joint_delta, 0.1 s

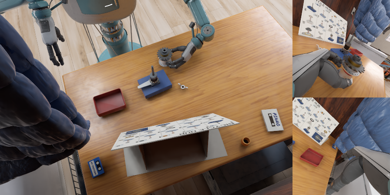R joints 97 36 -73 118 60 -97 75, 501 -119 297, 0 0 -100, 100 0 0, 96, tips 15 -12 123, 21 106 124, 4 106 125. L joints 6 41 1 72 119 -70 -24, 416 316 34, -15 -91 -38, -99 16 0, 52, tips 16 -12 124, 24 -80 126, 6 -80 125. Torso joints 283. Base. Camera 1124 234 988, -47 -5 -88, 9 99 -11

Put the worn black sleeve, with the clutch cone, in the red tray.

R500500500501500500500500 L534525504458506460498512t500506500i500494500m500494500
